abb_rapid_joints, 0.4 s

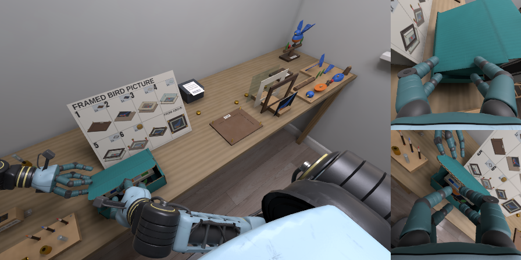R joints -3 9 -57 134 -28 -86 94, 369 18 183, 73 21 -65, 56 -73 39, 11, tips 19 -14 131, 19 13 131, -19 14 131, -19 -13 131. L joints 61 21 -66 34 120 -89 9, 532 113 114, -29 -78 -55, -92 7 39, 61, tips 19 40 131, 19 -38 131, -19 -36 131, -19 38 131. Torso joints 761. Base. Head -34 49. Camera 116 -44 659, 54 -37 -75, -56 -83 0
T_ROB_R: MoveAbsJ [-2.6,9.4,-57.4,134.5,-28.3,-85.7,93.8], vmax, fine, tool0;
T_ROB_R: g_MoveTo 10.9;
T_ROB_R: Set_thumb [18.9,-13.7,131.5];
T_ROB_R: Set_index [18.6,13.4,131.3];
T_ROB_R: Set_middle [-18.6,13.6,131.1];
T_ROB_R: Set_ring [-18.6,-13.3,131.1];
T_ROB_L: MoveAbsJ [60.6,21.4,-65.9,33.9,119.9,-89.4,9.0], vmax, fine, tool0;
T_ROB_L: g_MoveTo 61.4;
T_ROB_L: Set_thumb [19.3,39.7,131.1];
T_ROB_L: Set_index [18.6,-37.8,131.0];
T_ROB_L: Set_middle [-18.6,-35.8,130.6];
T_ROB_L: Set_ring [-18.6,37.8,131.1];
Set_torso [761.0];
Set_base [0.0,0.0,0.0];
Set_head [-34.4,48.8];

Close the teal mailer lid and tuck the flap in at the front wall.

T_ROB_R: MoveAbsJ [7.8,-1.9,-56.9,126.2,-15.9,-104.0,73.9], vmax, fine, tool0;
T_ROB_R: g_MoveTo 11.8;
T_ROB_R: Set_thumb [18.9,-13.7,131.6];
T_ROB_R: Set_index [18.6,13.9,131.0];
T_ROB_R: Set_middle [-18.6,14.4,131.5];
T_ROB_R: Set_ring [-18.6,-13.8,131.3];
T_ROB_L: MoveAbsJ [60.4,20.6,-66.1,32.3,119.7,-89.7,8.5], vmax, fine, tool0;
T_ROB_L: g_MoveTo 59.0;
T_ROB_L: Set_thumb [17.3,36.7,131.1];
T_ROB_L: Set_index [18.6,-38.1,131.1];
T_ROB_L: Set_middle [-18.6,-39.3,131.4];
T_ROB_L: Set_ring [-18.6,37.7,131.1];
Set_torso [760.2];
Set_base [-0.1,0.0,0.0];
